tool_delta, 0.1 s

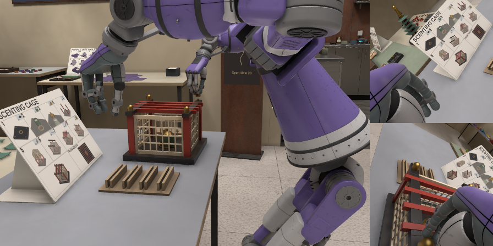R 47 253 1483, 1 100 -1, -64 0 -77, 12, tips 15 32 124, 23 59 126, 6 59 125, -10 42 56. L -163 159 751, 0 100 0, 82 0 -57, 24, tips 15 -27 125, 24 -66 125, 6 -66 125, -10 -40 66. Base. Camera 481, -1 25 97, 100 2 0

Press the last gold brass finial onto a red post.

R500500501500500500488t501512496i499494498m500495498r500500500 Lt500500500r500500500 B500500500
